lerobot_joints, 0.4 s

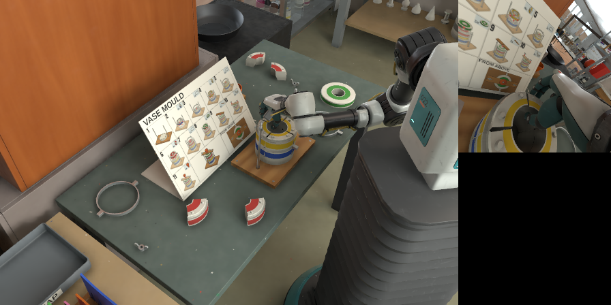R joints -19 24 118 -25 -88 78, 304 -439 119, 6 -18 -98, 34 -92 19, 38, tips 15 20 124, 24 73 125, 6 74 125, -10 40 65, -22 39 60. Torso joints 444. Base. Camera 600 668 1148, -10 -68 -72, -99 14 0
{"j1.pos": -19.0, "j2.pos": 23.7, "j3.pos": 117.7, "j4.pos": -24.9, "j5.pos": -87.7, "j6.pos": 78.3, "grip.pos": 40, "thumb_x.pos": 15.0, "thumb_y.pos": 20.2, "thumb_z.pos": 123.9, "index_x.pos": 23.9, "index_y.pos": 73.4, "index_z.pos": 125.2, "middle_x.pos": 6.3, "middle_y.pos": 73.8, "middle_z.pos": 125.3, "ring_x.pos": -9.8, "ring_y.pos": 40.4, "ring_z.pos": 65.4, "little_x.pos": -21.6, "little_y.pos": 38.9, "little_z.pos": 59.5, "t1.pos": 444.1, "forward.pos": 0.0, "left.pos": 0.0, "turn_left.pos": 0.0}

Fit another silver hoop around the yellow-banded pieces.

{"j1.pos": -14.0, "j2.pos": 28.9, "j3.pos": 122.7, "j4.pos": -17.9, "j5.pos": -96.4, "j6.pos": 74.9, "grip.pos": 92, "thumb_x.pos": 15.0, "thumb_y.pos": -4.8, "thumb_z.pos": 124.0, "index_x.pos": 24.0, "index_y.pos": 97.1, "index_z.pos": 125.3, "middle_x.pos": 6.3, "middle_y.pos": 98.7, "middle_z.pos": 125.3, "ring_x.pos": -9.8, "ring_y.pos": 40.5, "ring_z.pos": 65.6, "little_x.pos": -21.0, "little_y.pos": 38.8, "little_z.pos": 59.5, "t1.pos": 444.1, "forward.pos": -0.1, "left.pos": 0.0, "turn_left.pos": 0.0}
